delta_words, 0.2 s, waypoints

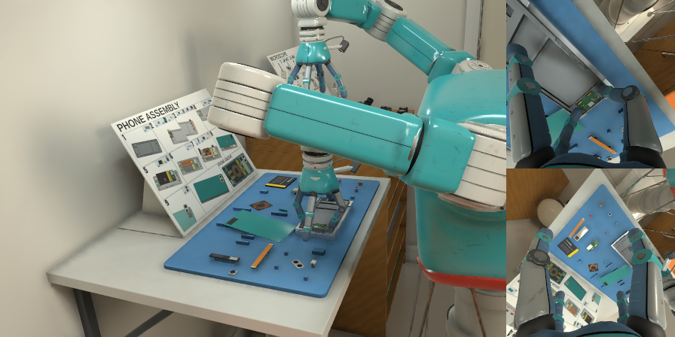R 135 215 1121, 0 100 0, -40 0 -91, 126, tips 0 -73 123, 72 0 123, 0 72 123, -72 0 123. L 103 440 868, -1 100 0, 91 1 -41, 40, tips 0 25 123, 96 0 109, 0 -28 124, -94 0 111. Base. Camera 480, -3 33 94, 100 9 0

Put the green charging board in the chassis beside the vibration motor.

R right 0 L up 2 tipaway 0 close 2t500500500i500500500m500502500r497500497 B500500500
